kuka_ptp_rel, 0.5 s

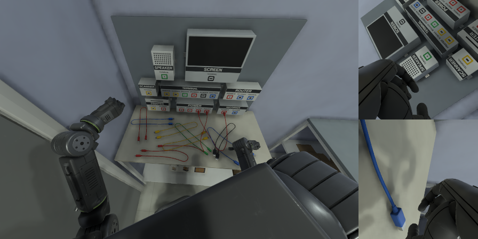R joints -18 12 27 91 -34 -66 28, 231 -566 885, -52 -39 -76, 60 -80 0, 13, tips 14 21 91, 14 57 91, 5 37 63, -8 34 55, -18 33 50. L joints 11 2 -6 129 33 -62 -102, 542 97 1255, 98 6 -17, -6 100 0, 10, tips 14 -23 90, 14 -56 91, 6 -36 62, -8 -33 55, -18 -33 50. Torso joints 930. Base. Head -22 52. Camera 122 -29 1593, 57 -23 -79, -37 -93 0

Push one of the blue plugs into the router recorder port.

R: PTP_REL {A1 1.18, A2 -0.16, A3 -0.53, A4 -5.51, A5 -1.41, A6 3.59, A7 2.94}
R: GRIP(13.2)
L: GRIP(10.5)
